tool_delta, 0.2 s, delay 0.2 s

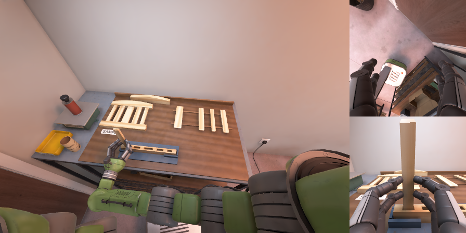R -274 622 321, 12 -2 99, 99 -2 -12, 19, tips 19 -16 146, 18 19 146, -18 18 146, -18 -17 145. L -634 589 -179, 0 100 0, -52 0 85, 126, tips 18 74 147, 18 -74 147, -18 -74 147, -18 74 147. Base. Camera 750, 0 78 63, 100 0 0

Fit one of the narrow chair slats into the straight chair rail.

R478501500500498500485t500530483i500457473m500457473r500540476 L501500501500500500500
